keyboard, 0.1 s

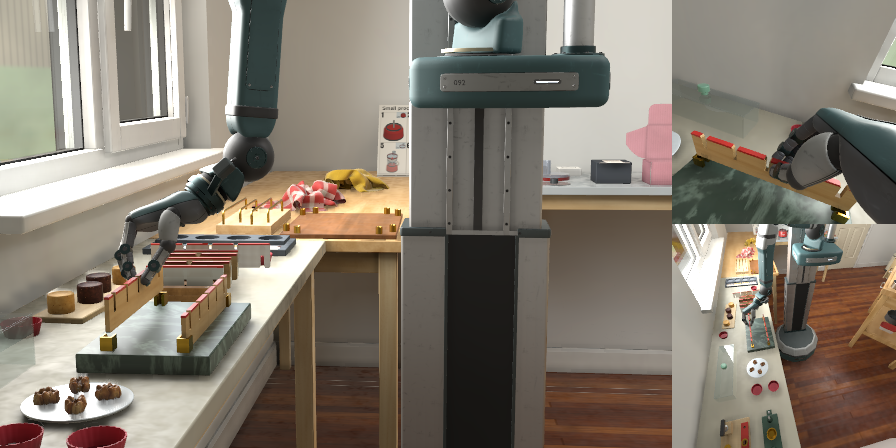R -275 263 1213, -15 84 -51, -99 -9 14, 1, tips 14 40 124, 20 55 125, 4 56 125. Base. Camera 356, 0 16 99, 100 1 0

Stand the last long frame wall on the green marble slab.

> f1 x1
